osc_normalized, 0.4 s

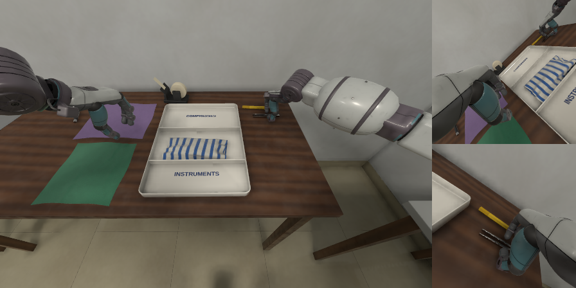R 874 -254 805, 0 1 -100, 100 2 0, 14, tips 24 34 133, 26 82 135, 8 54 93. L 610 293 973, 9 0 -100, -95 31 -8, 40, tips 21 -28 153, 30 -88 155, 6 -88 155. Base. Head 0 49. Camera 233 0 1323, 66 0 -75, 0 -100 0

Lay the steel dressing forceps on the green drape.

[-0.002, 0.000, -0.031, 0.000, 0.000, 0.000, 0.75, 0.000, 0.000, 0.000, 0.000, 0.000, 0.000, 0.000, 0.000, 0.000, 0.000, 0.000, 0.000, 0.000, 0.000, 0.000, 0.33, 0.000, 0.000, 0.000, 0.000, 0.000, 0.000, 0.000, 0.000, 0.000, 0.000, 0.000, 0.000, 0.000, 0.000]
